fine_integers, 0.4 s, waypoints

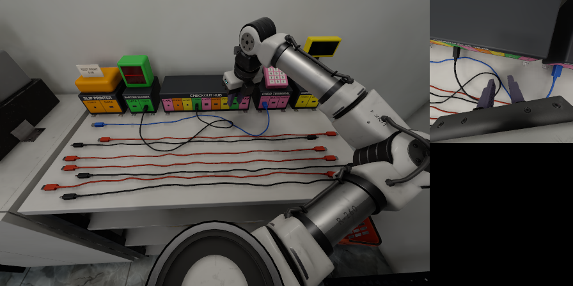R 740 -71 95, 27 13 -95, 43 -90 0, 28. Base. Head 0 49. Camera 248 0 429, 66 0 -75, 0 -100 0
74036,-7089,9474,-29687,-6770,-4538,2761,0,0,0,-15,8490

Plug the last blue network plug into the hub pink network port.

72373,7986,9673,-27790,-11305,-4196,2762,11,0,2,-22,8462
